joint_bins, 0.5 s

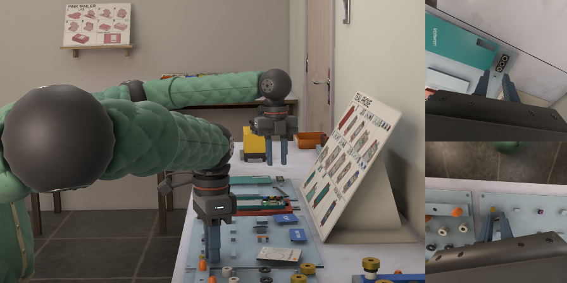R joints 109 29 -104 121 -78 77 -119, 593 20 839, 0 0 -100, -47 89 0, 15. L joints 128 83 -119 108 98 -94 -44, 639 605 889, 2 -4 -100, 92 38 0, 28. Torso joints 449. Camera 856 -1072 1269, -23 96 -19, 97 23 -3

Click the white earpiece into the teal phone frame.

132 118 130 120 135 129 132 30 128 128 128 128 128 128 128 66 127
